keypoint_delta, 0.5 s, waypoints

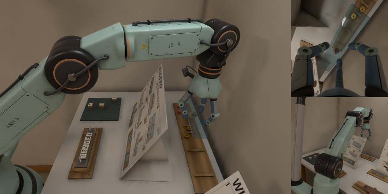R 173 384 447, -3 100 -1, 100 3 0, 56, tips 0 -38 147, 30 17 146, -30 17 146. Base. Camera 618, 1 58 82, 100 -1 0

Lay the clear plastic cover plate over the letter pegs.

R414426515513500494482500494t500508499i498495499m502494499 B500500500
